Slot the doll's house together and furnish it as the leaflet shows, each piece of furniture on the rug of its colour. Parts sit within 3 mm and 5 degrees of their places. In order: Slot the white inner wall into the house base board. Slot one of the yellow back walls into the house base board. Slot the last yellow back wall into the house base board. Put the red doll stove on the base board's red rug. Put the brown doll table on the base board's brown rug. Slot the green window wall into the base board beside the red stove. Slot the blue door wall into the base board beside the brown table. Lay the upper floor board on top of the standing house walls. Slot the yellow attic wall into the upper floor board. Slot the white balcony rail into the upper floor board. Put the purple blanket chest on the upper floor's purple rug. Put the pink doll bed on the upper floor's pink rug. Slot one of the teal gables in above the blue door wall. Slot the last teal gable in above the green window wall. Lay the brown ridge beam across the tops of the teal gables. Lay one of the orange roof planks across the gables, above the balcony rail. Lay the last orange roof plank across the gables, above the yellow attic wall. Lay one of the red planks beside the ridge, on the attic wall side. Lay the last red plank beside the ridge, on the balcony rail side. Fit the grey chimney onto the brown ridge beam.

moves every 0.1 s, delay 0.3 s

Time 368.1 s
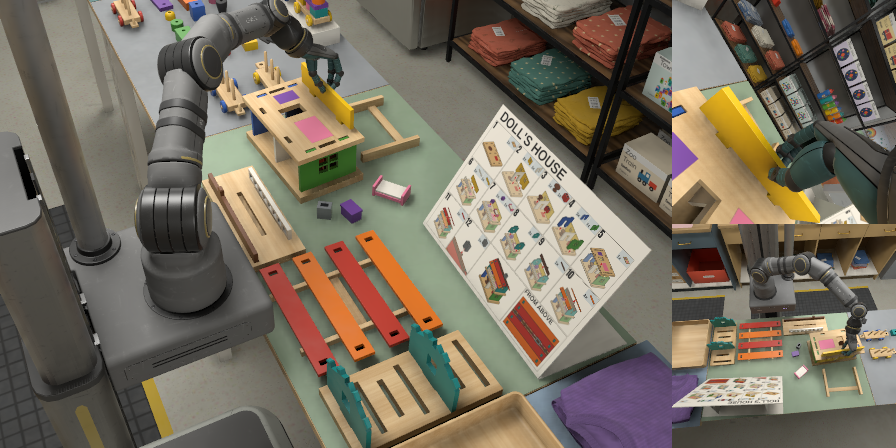C545 R496732594514597480587498549005t513530604i520547606m505548605e442670516

R501502499
R501504499500500501500
R501506499
R501505499
hold
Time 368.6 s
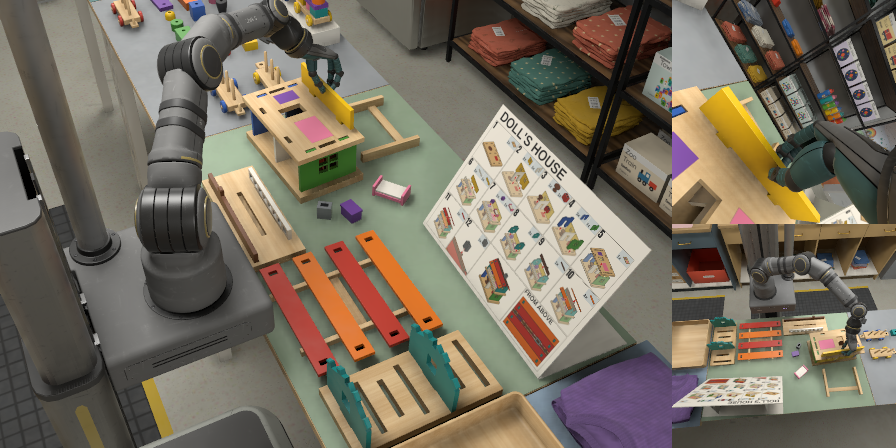C545 R496733594514597480587498549005t513530604i520547606m505548605e442670516

hold
hold
hold
hold
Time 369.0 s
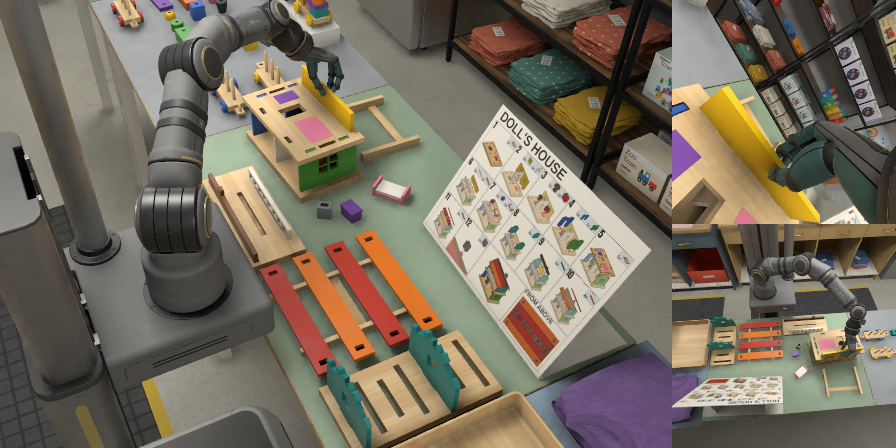C545 R496734594513597480587498549005t513530604i520547606m505548605e442671516

R500500499
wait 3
R501501499t501504499i499497499
Rt500501500i500499500m500499500
Rt500499500i500501500m500501500
Rt500499500i500501500m500502500
Rt500498500i500502500m500502500
Rt500498500i500503500m500503500
Rt500496500i500504500m500504500
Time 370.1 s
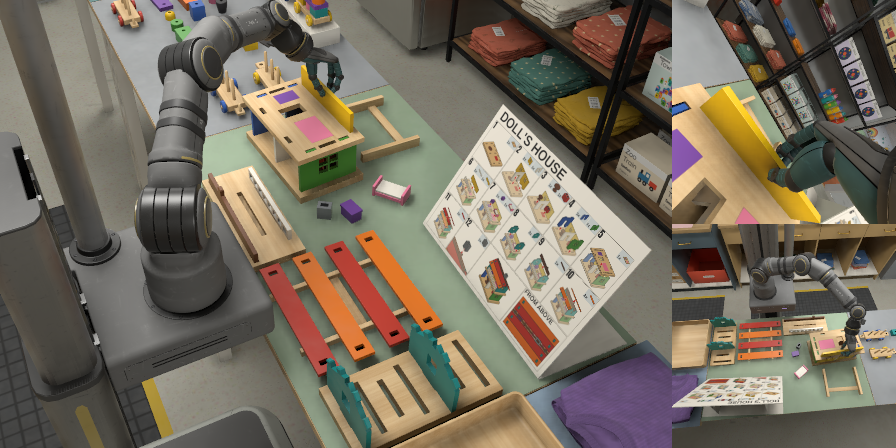C545 R496735593513597480587498549007t512529605i520548606m506549605e442671516

Rt500497500i500505500
hold
hold
hold
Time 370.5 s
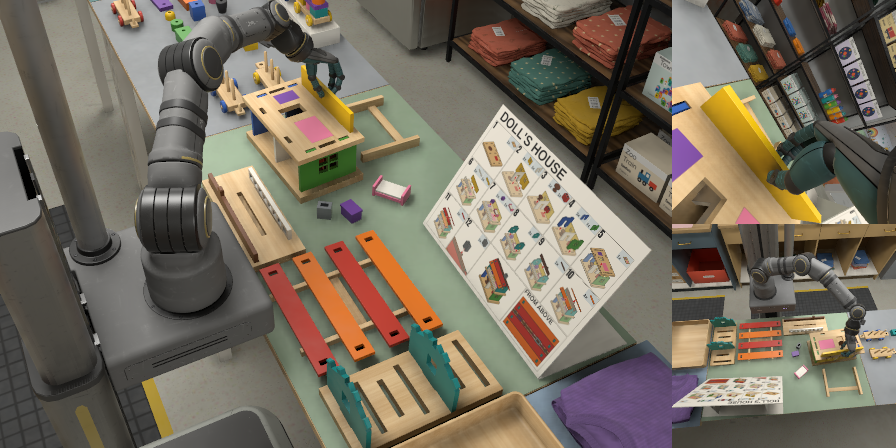C545 R496735593513597480587498549013t512526604i520552606m506553605e442671516

hold
R501488499
R499478497
R493471485501501501500
R484473470
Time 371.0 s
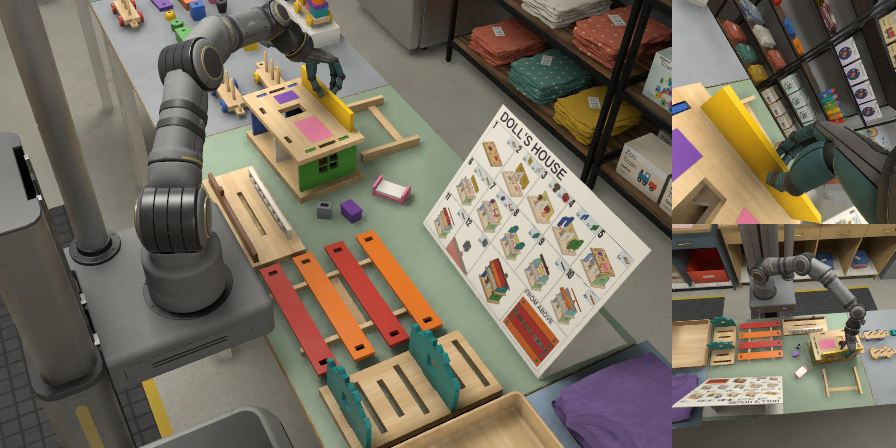C545 R496735593513597480587498549017t512525604i520555606m506554605e442671516

R475485453502501502500e471453464
R469499440502502502500
R465512434502502503500
R465519431502502503500
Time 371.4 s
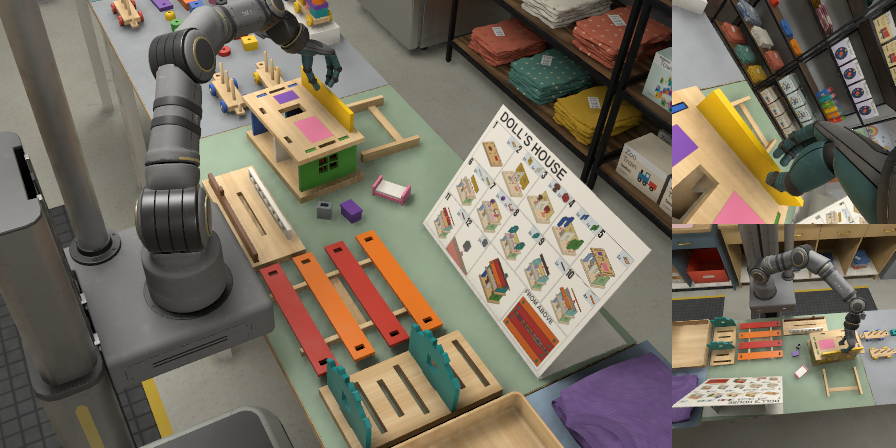C545 R493727588512597481588498548017t512525604i520555606m506554605e440664512

R465525432502502504500
R465529432502502503500
R466535435502502503500
R467540439502501503500
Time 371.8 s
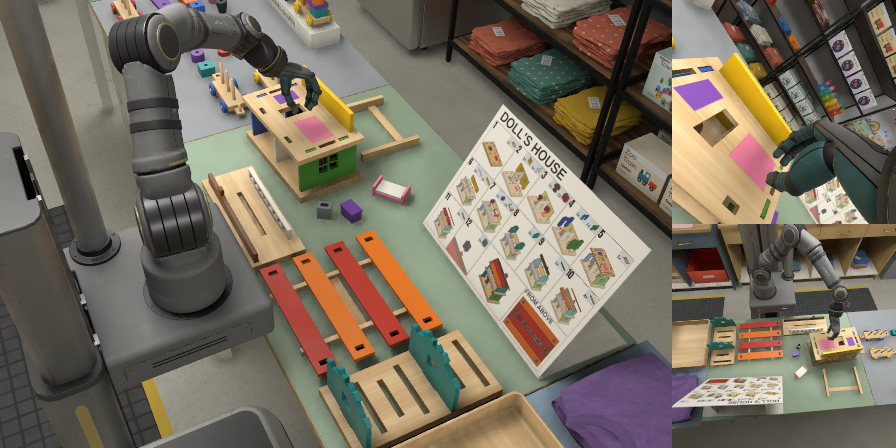C545 R481731565509598484589499546017t512525604i520555606m506554605e428647494

R473546448501501503500
R479549459
R487545473
R493536485500501501500
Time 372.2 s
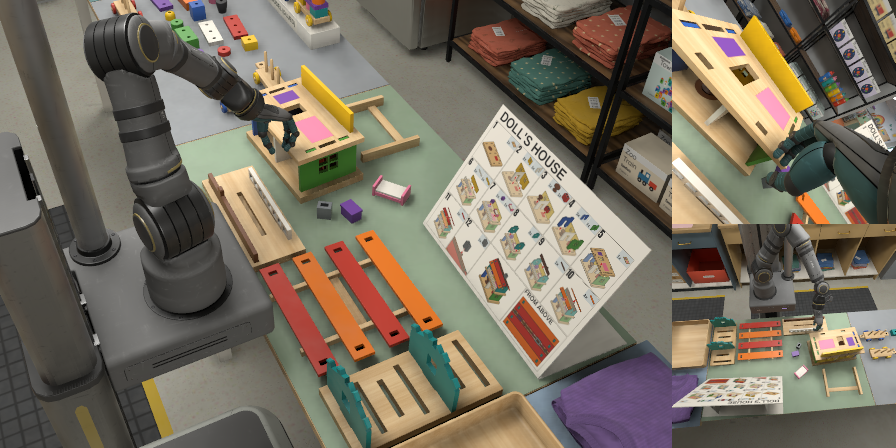C545 R470743546506599487589500545017t512525604i520555606m506554605e424643484

R498522492
R500511497
hold
hold
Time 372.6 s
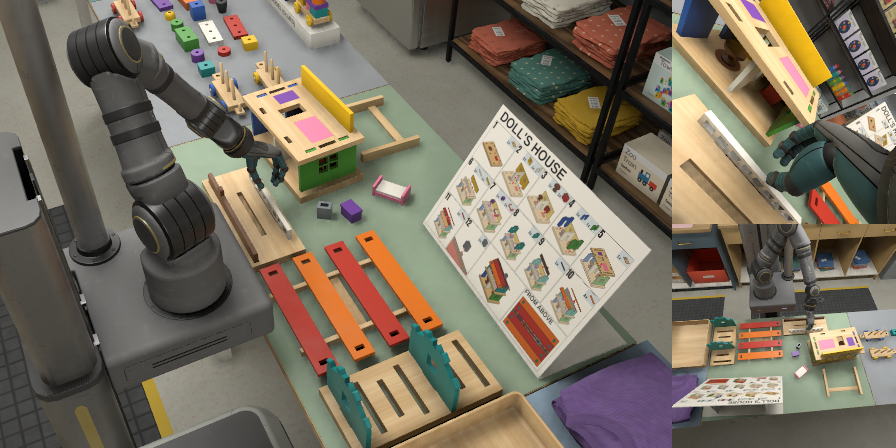C545 R466755539505599487590501544017t512525604i520555606m506554605e418646488

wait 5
R502499500
hold
hold
hold
R501507499
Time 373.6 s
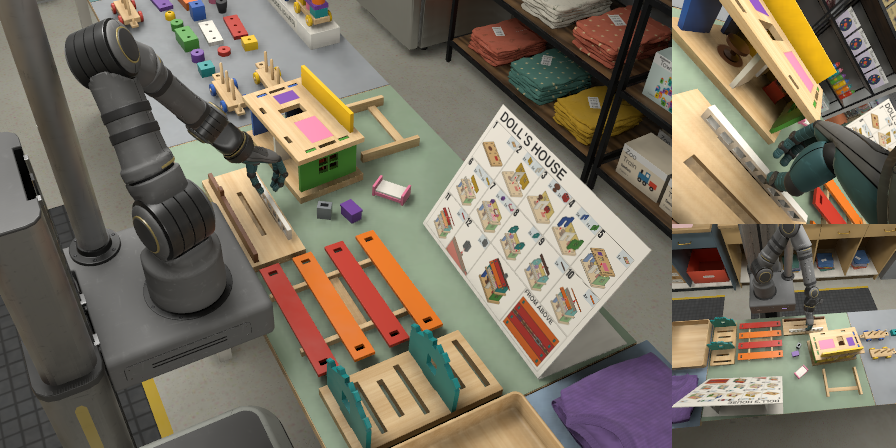C545 R466757539505599487590501544017t512525604i520555606m506554605e416648490

R501514499
R501519499500500499500
R501519500e491515515
R501514500e494510510
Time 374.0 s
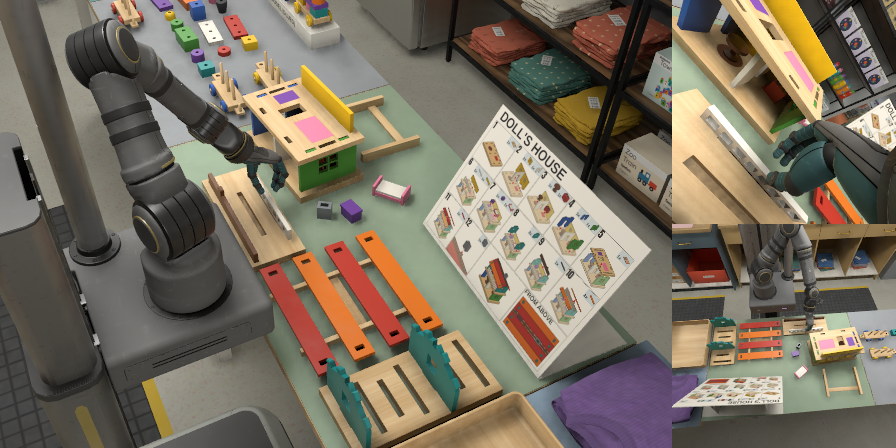C545 R467759539505599487590501544017t512525604i520555606m506554605e415649491

Re498505506
R501503499
Rt501503500i500495499m500498500
Rt501506500i500493499m500495500
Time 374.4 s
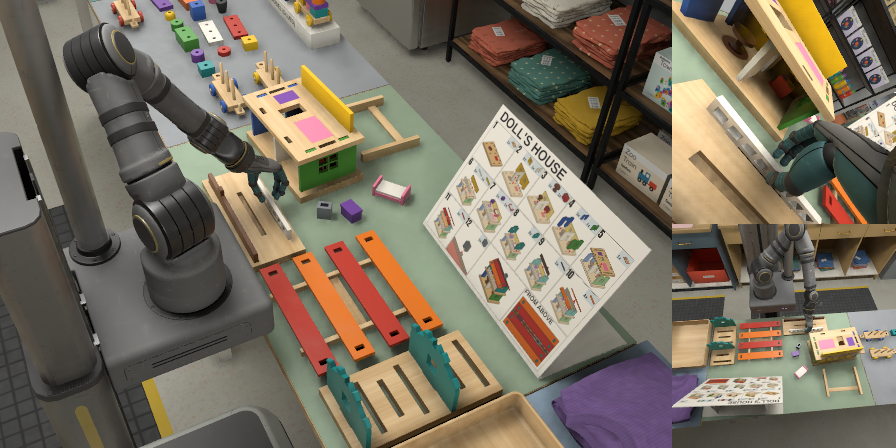C545 R467763539506599487590501544017t512525604i520555606m506554605e413653494

hold
Rt500505500i500495500m500495500
Ri500499500m500495500
Rt500499500i499501500m500497500
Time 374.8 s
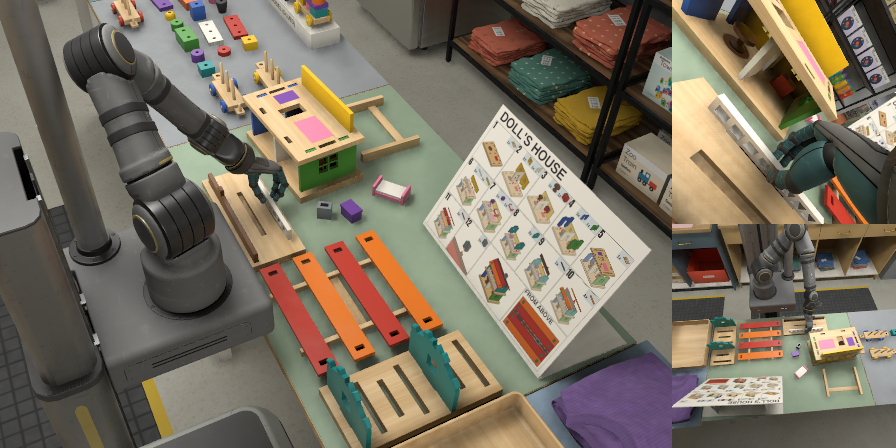C545 R467764539506599487590501544008t513529605i520549605m506550605e413653495

Rt500505498i499498499m500499499
Rt501507497i499497499m499499498
Rt500508498
Rt500506499m500497499
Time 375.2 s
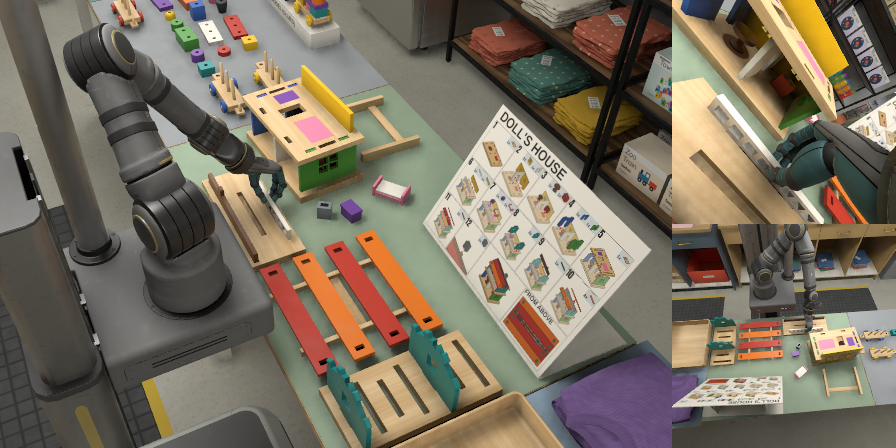C545 R467764539506599487590501544007t513529605i520549605m506548606e413653495

hold
hold
hold
R501491499
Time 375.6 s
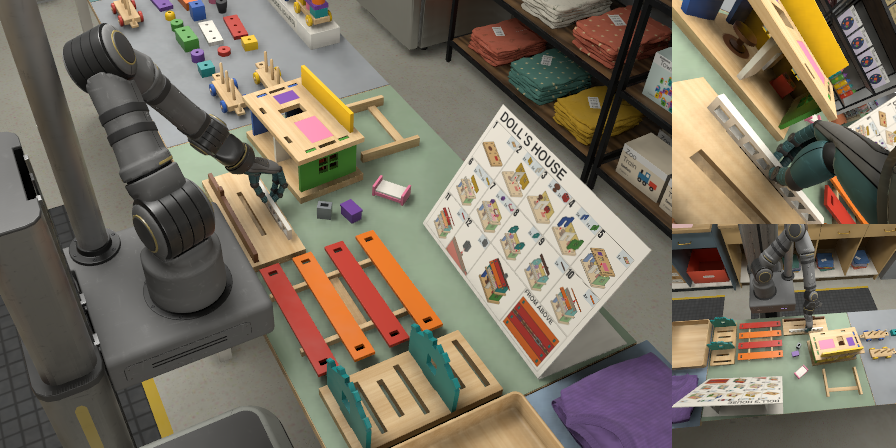C545 R467764539506599487590501544005t513530605i520548605m506549605e413653495

R501480500
R501464502
R501450506
R502439518501499500500
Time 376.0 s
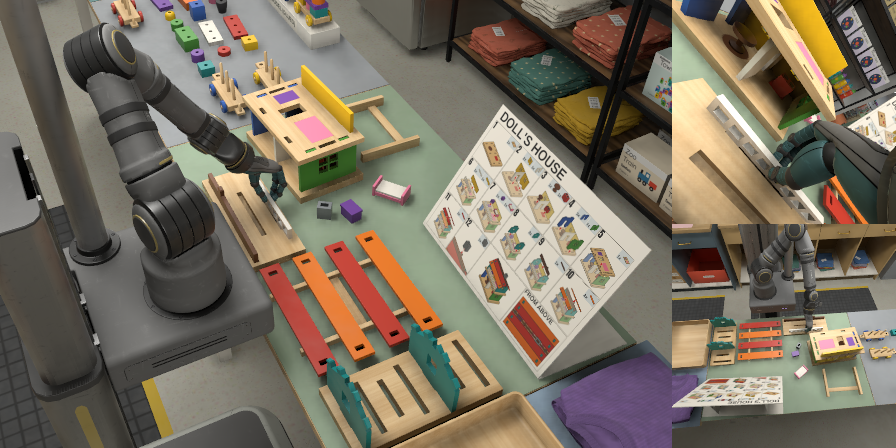C545 R467763539506599487590500544005t513530605i520548605m506549605e413653495

R503434532501498500500
R504440550500497500500
R504452564500497500500
R504467573500496500500
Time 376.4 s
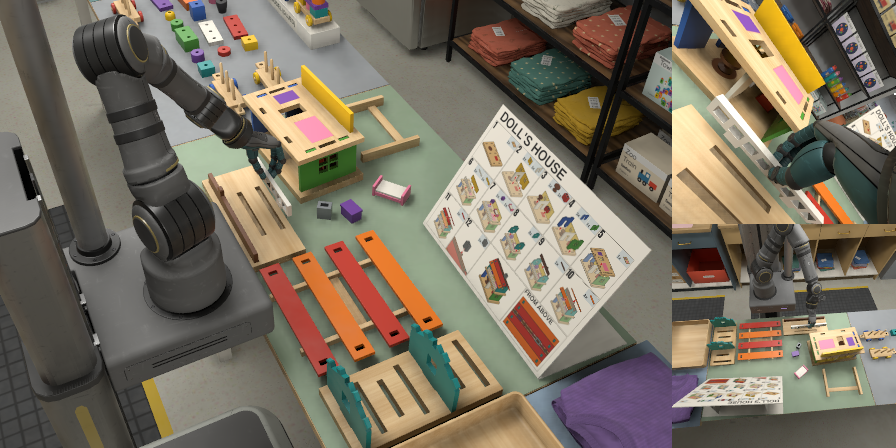C545 R467744544506599488589500545005t513530605i520548605m506549605e424642483

R504481573500496500500
R503495560
R503506542501498500500
R502509524
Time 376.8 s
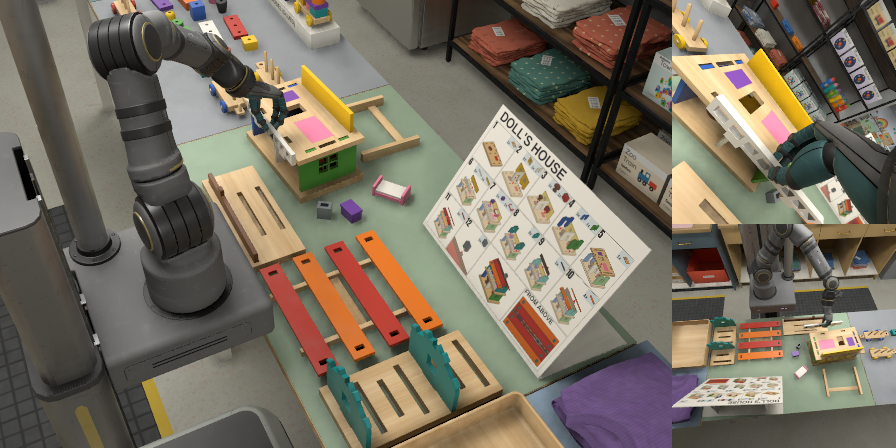C545 R468731566507599487588500548005t513530605i520548605m506549605e426645490

hold
hold
Rt502506498
hold
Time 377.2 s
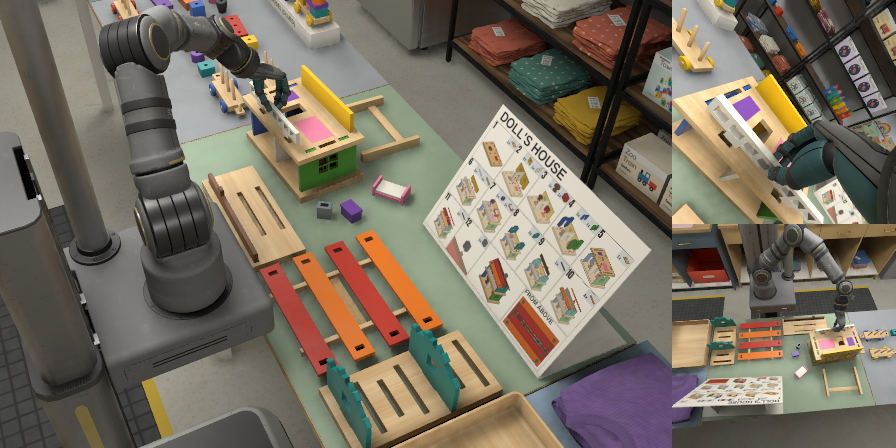C545 R468733577507599488587500549005t513530605i520548605m506549605e426651498

hold
R501503499
R502507500499500500500
R502507500
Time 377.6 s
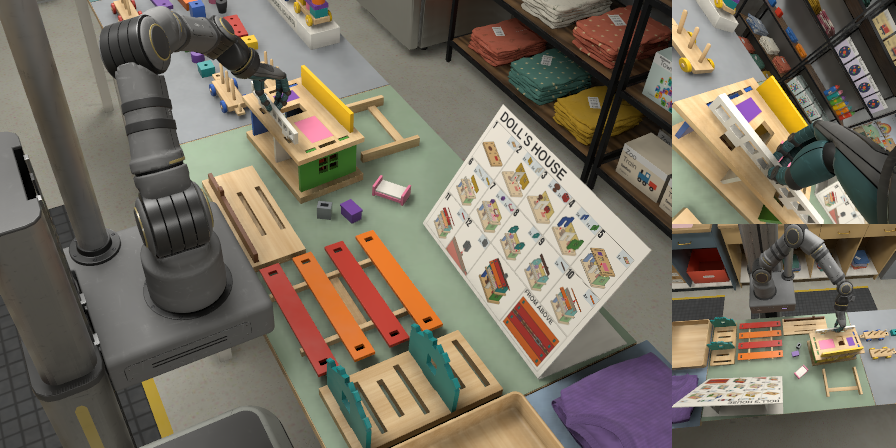C545 R468733577507599488587500550005t514530605i520549605m506548605e426651499

hold
hold
hold
R500500499500498500500
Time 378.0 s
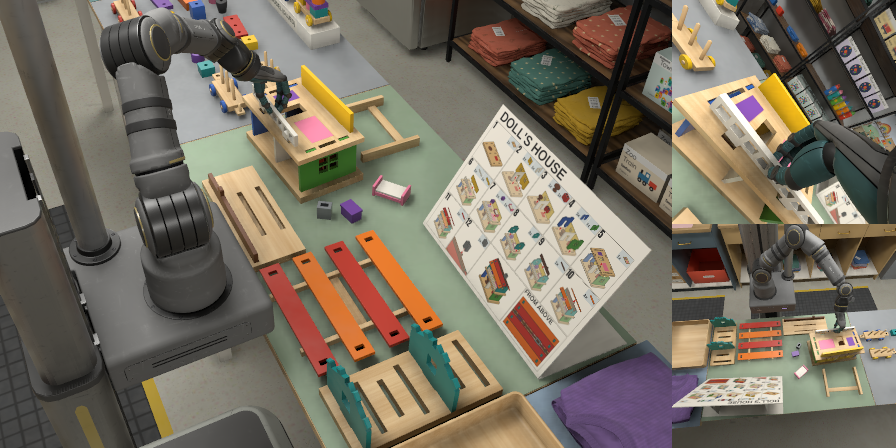C545 R469735577507599487587500550005t514530605i520549605m506548605e425652500

R500501499501496500500t500505498
R500502499501496500500
R501504499
R501503499
hold
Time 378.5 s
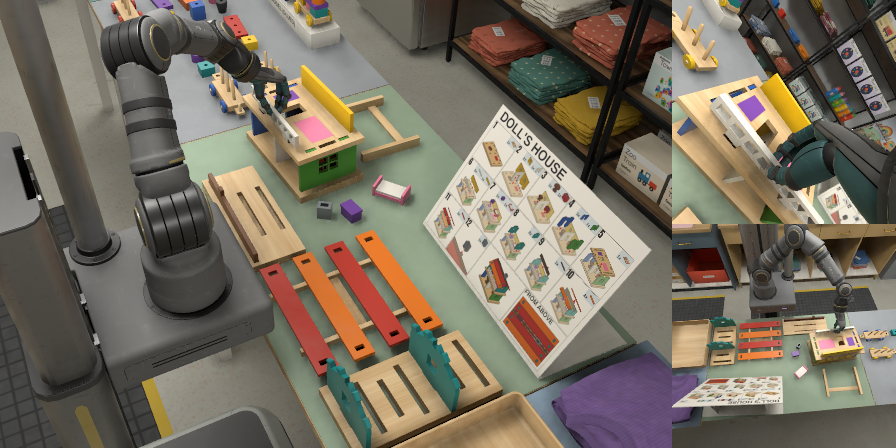C545 R468735577507599488586500552005t514530604i520549605m506548605e425652500

hold
hold
hold
R501500499
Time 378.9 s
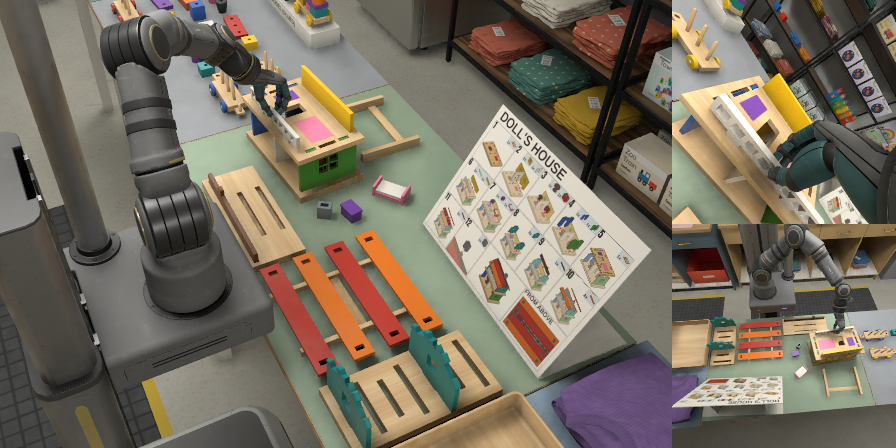C545 R468736577508599488585500553005t513530604i520548605m506548605e425652500

R501502499
R501504499
R501505500500500501500
R501505500
R501504500
hold
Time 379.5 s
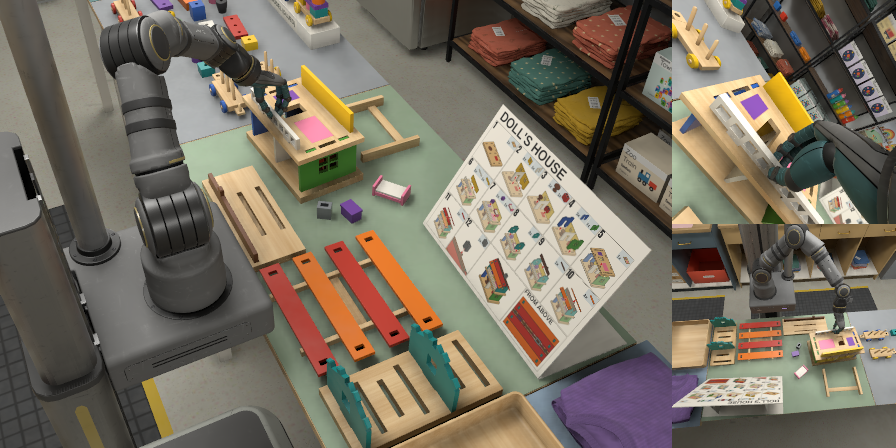C545 R468737577508599488585500553005t513530604i520548605m506548605e425652500

hold
hold
Rt500503499i500498499m500498499
Rt500501500i500501500m500500501
Rt500499500m500501500
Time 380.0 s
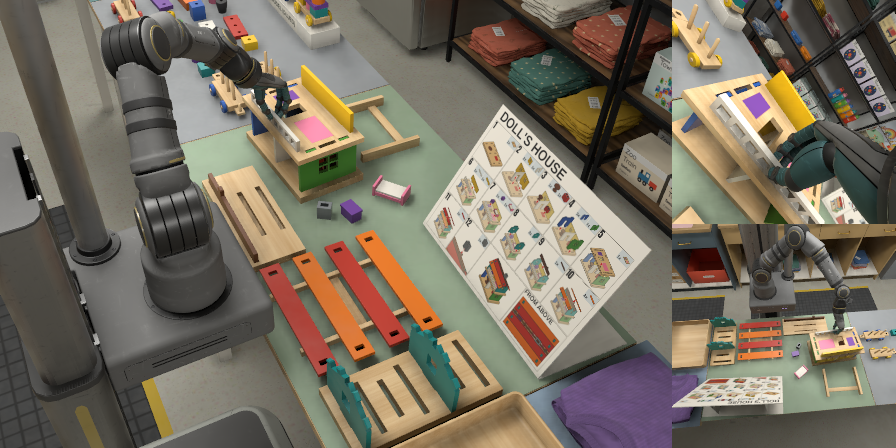C545 R468739577507599488585500553005t513530604i520548605m506548605e425653501

Rt500498500i500502500m500502500
Rt500498500i500503500m500503499
Rt500497500i500503500m500503500
Rt500497500i500503500m500504500
Ri500502500
hold
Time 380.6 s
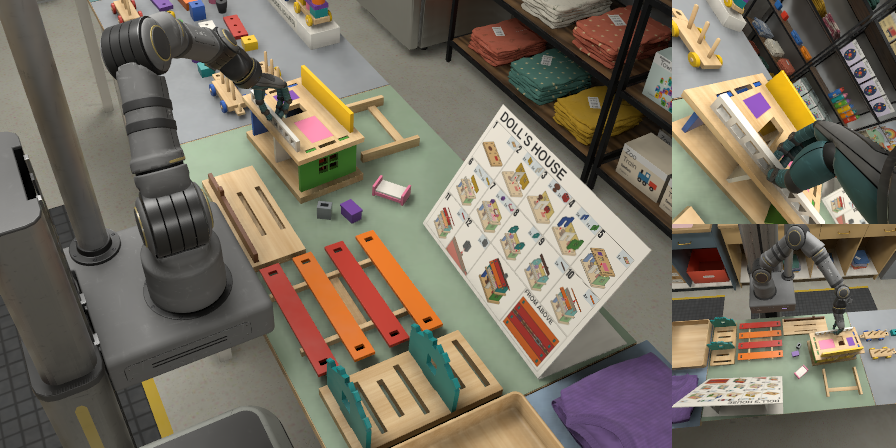C545 R468739577507599488585500553011t513527604i520552605m506551605e425653501

Rt500499500i500501500
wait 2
R501489499
R503478497
R513471487501499501500
R526471475502499501500t500497500i500503500m499503500
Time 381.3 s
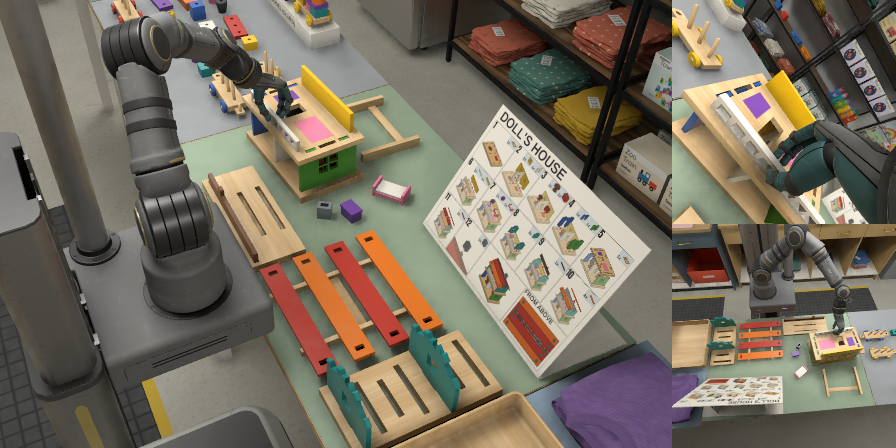C545 R468739577507599488585500553016t513525604i520554605m506554605e425653501

R540482461503498502500t500491500i500508500m499509500
R549494452504498502500t500489500i500511500m500511500
R555507446504498503500m500508500
R556515445504498503500
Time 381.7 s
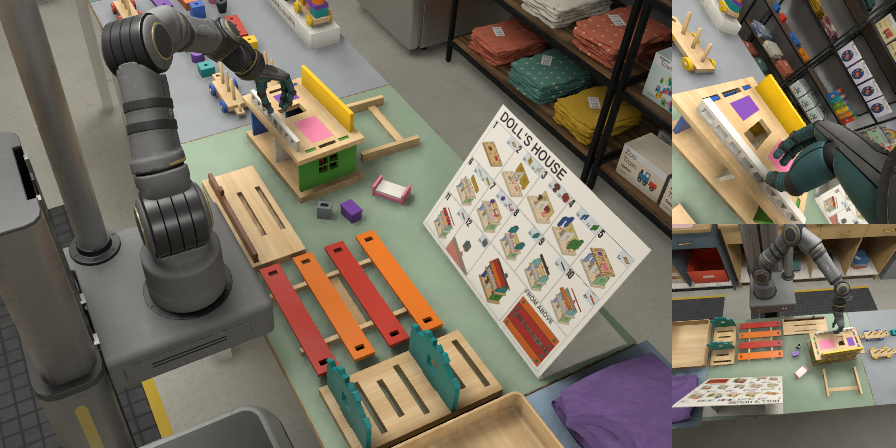C545 R472731574506599489584500553017t513524604i520554605m506554605e428648496

R555523445504498503500
R553530447504497503500
R549539451504498503500
R543547457503498502500
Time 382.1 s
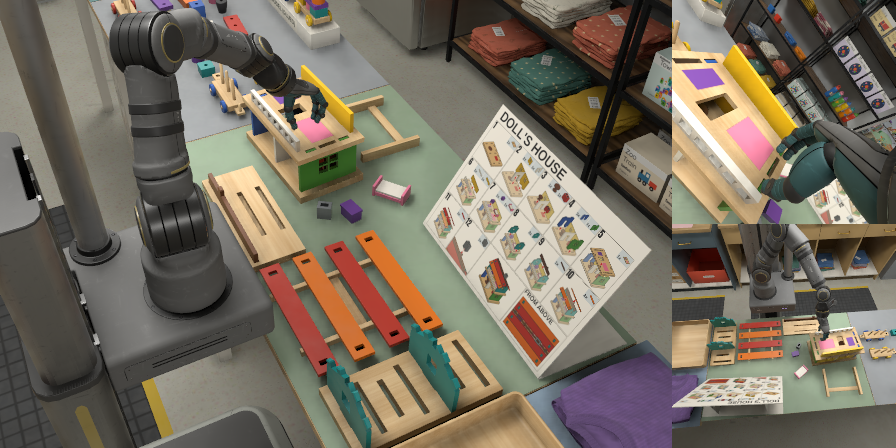C545 R490732556504600494583500556038t513514604i520565605m505565605e437641485

R533555466
R523557476502499501500
R514551485
R508540492
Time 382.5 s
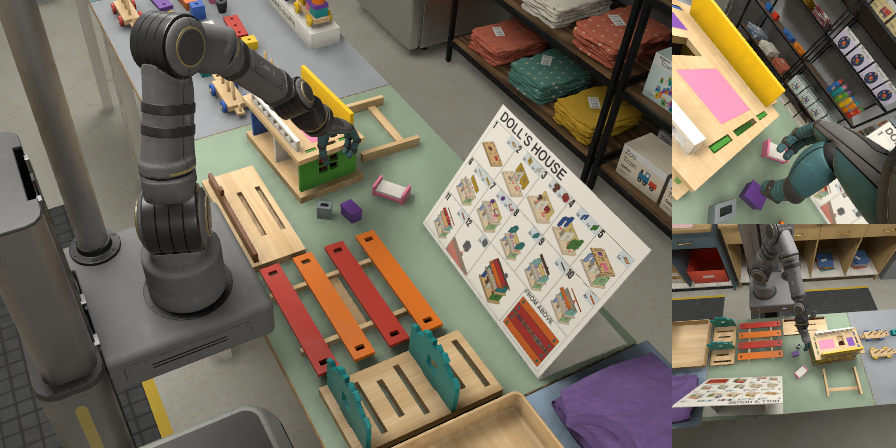C545 R504743543501600498582500558039t513514604i520565605m505565605e443642487

R503524496
hold
hold
hold
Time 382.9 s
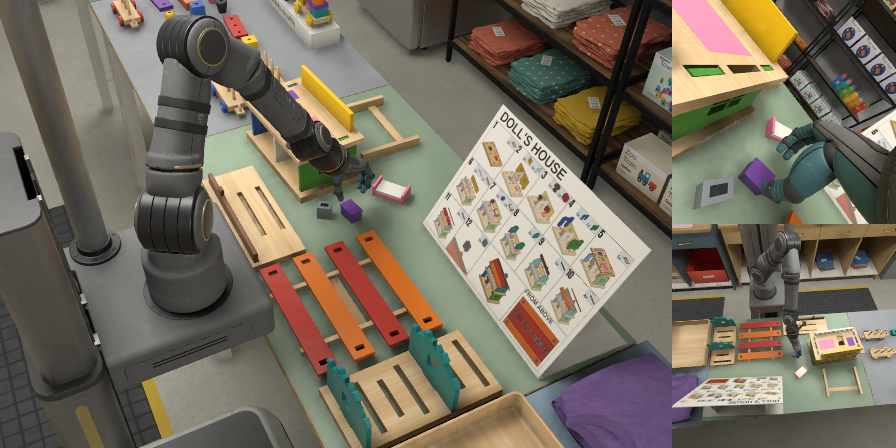C545 R510761537500600500581500559039t513514604i520565605m505565605e449651500

R501500500
hold
R501504500
R501512500
R501519500
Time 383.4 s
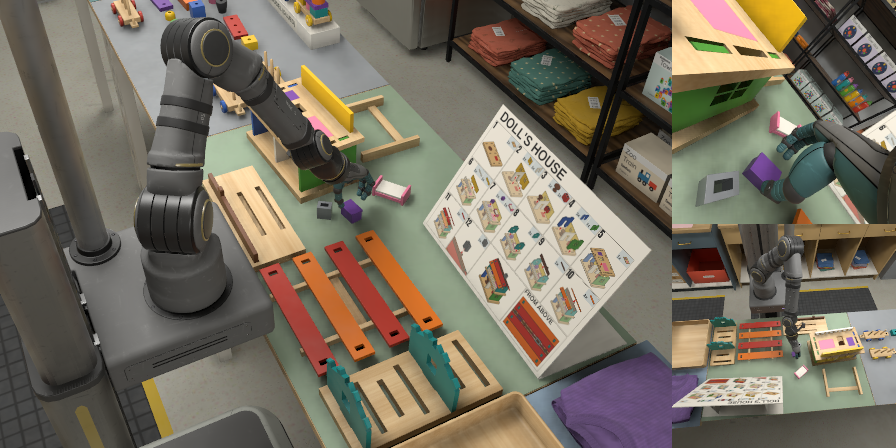C545 R510763537500600500581500558039t513514604i520565605m505565605e449652501

R501522500
R500519499
hold
R500505499
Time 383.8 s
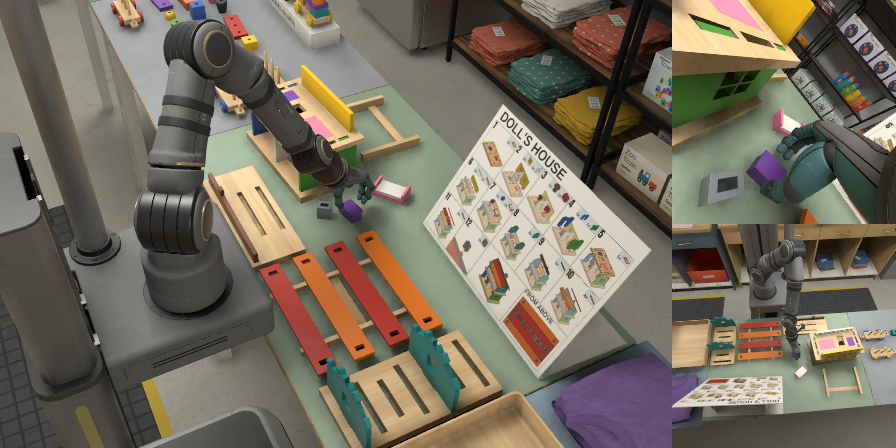C545 R510768537500600500581500558039t513514604i520565605m505565605e449656505

hold
Rt500505500i500495500m500495500
hold
Rt500505500m500495500
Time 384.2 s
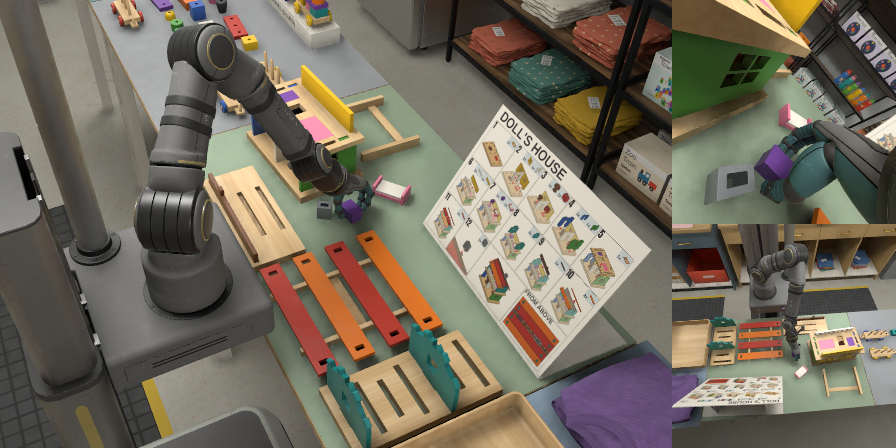C545 R510771537500600500581500558039t513514604i520565605m505565605e449658507

Rt500504500i500495500m500495500
Rt500504500m500495500
Rt500504500i500496500m500495500
Rt500504500i500495500m500495500
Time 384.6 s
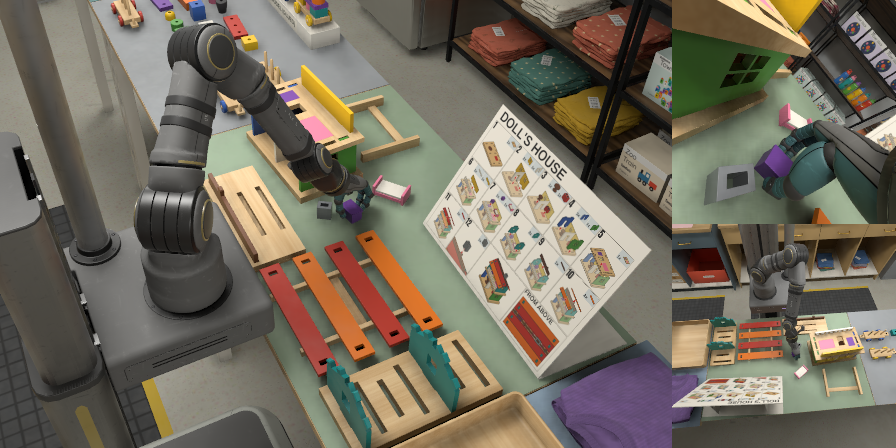C545 R510771537500600500581500558029t513518604i520561605m505560605e449658507

Rt500499500m500500499
Rt500503499i500499500m500498499
Rt500508498i499499499m500497498
Rt501511498i499499499m500496499
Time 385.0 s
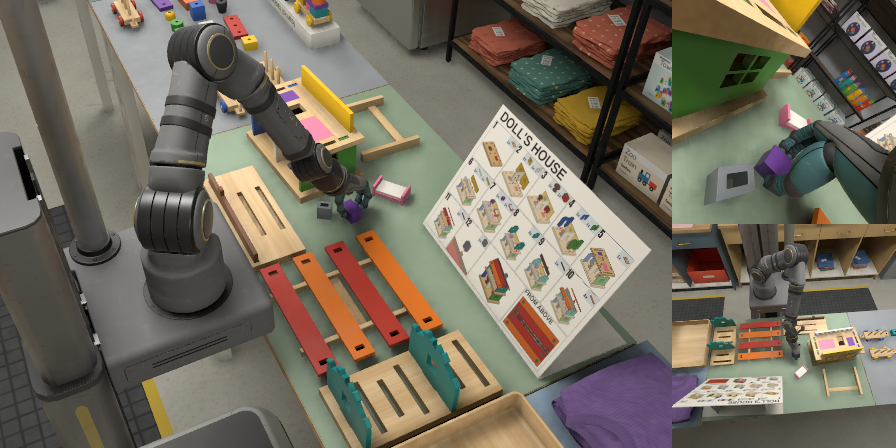C545 R510771537500600500581500558023t513520605i520556606m505556606e449658507

Rt501509498i499497499
Rm500495499
Ri500496499
hold
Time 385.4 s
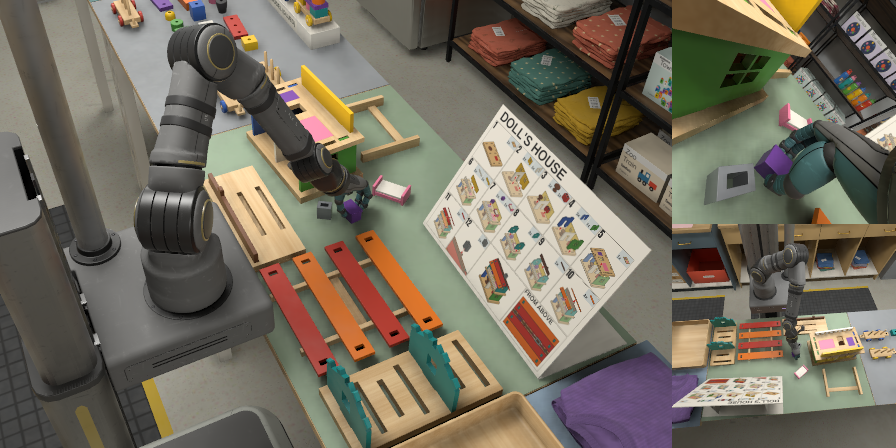C545 R510771537500600500581500558022t513522604i520557605m505556605e449658507

hold
R501489499
R501477499
R501459499
R501445499
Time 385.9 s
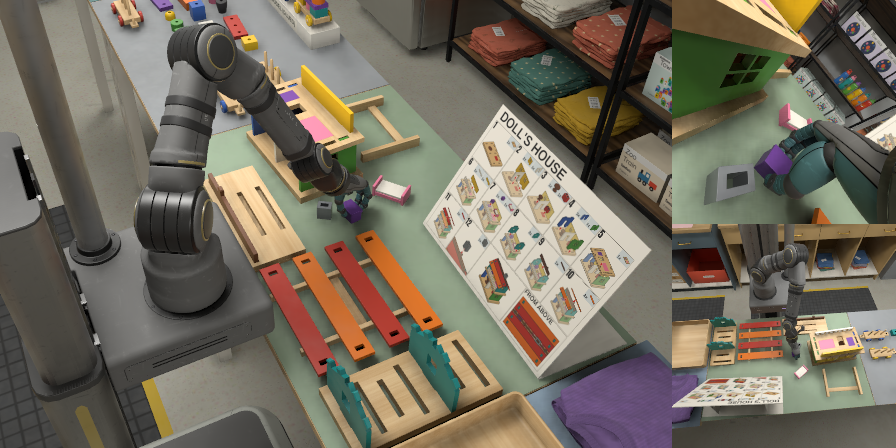C545 R510770537500600500581500558022t513521604i520556605m506556606e449658506

R500432500
R499428502500498500500
R491438516499489500500
R483453533499477500500
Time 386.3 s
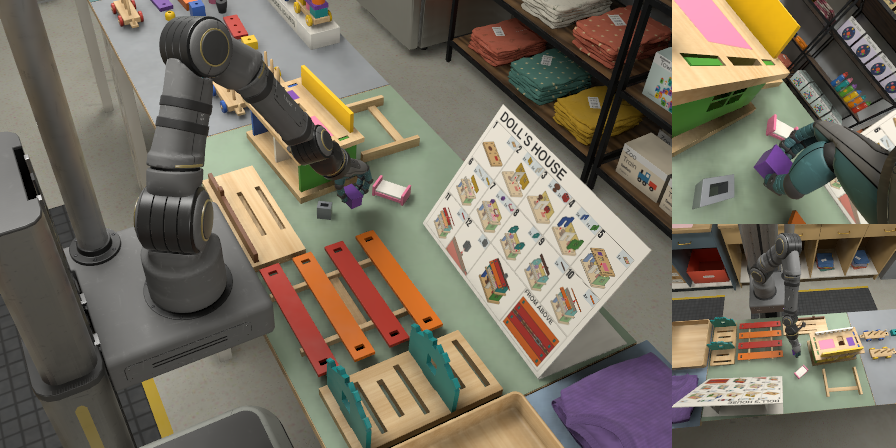C545 R510757537500600500581500558022t513521604i520556605m506556606e449650498

R475470547499468500500
R471482555500464500500
R469490558501462500500e535511500
R468494560502461501500e540517507
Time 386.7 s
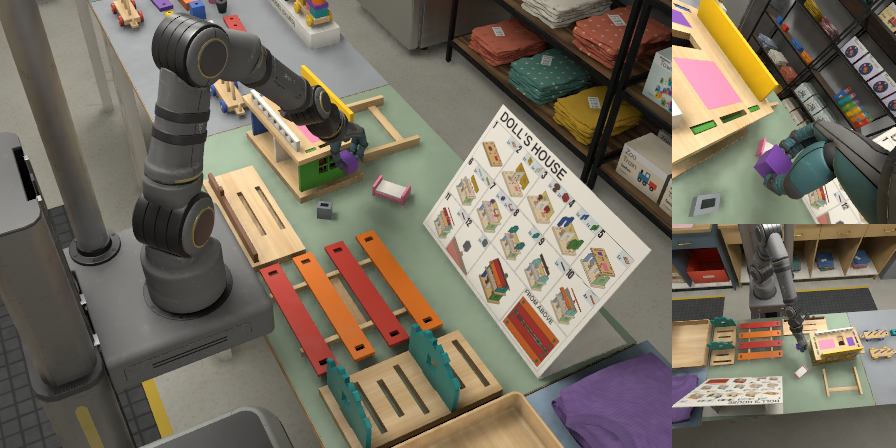C545 R505738545500600498569501573022t513521604i520556605m506556606e453640478

R468495560502461502500e543522511
R467496560502461502500e545529515
R467496559502461502500e544535520
R468497559502462501500e540542527
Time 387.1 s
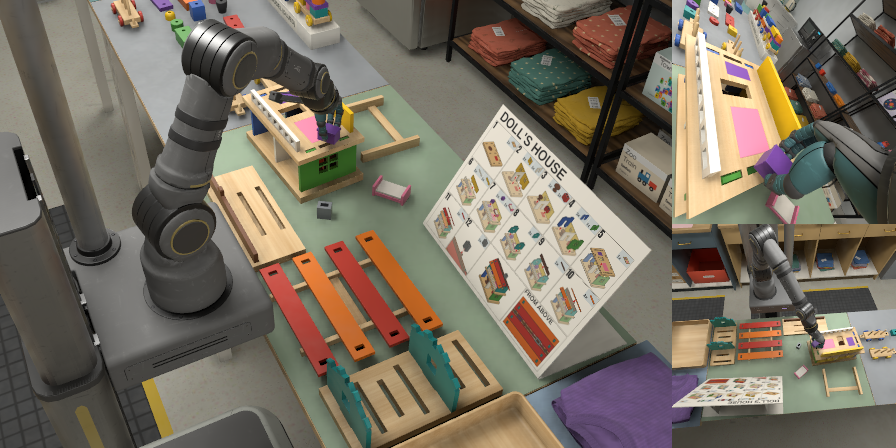C545 R495735564501600498532502595022t513521604i520556605m506556606e465644479

R468497559501462501500
R468498558501462501500
R470501555501464501500
R473505549501467501500
